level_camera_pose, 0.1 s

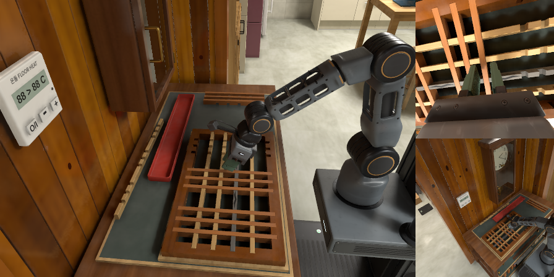R 46 634 706, -42 91 5, 11 0 99, 24. Camera 1488, -2 61 80, 100 3 0
R511658427458591505511500599024

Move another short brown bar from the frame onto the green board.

R511659426458591504511500599024
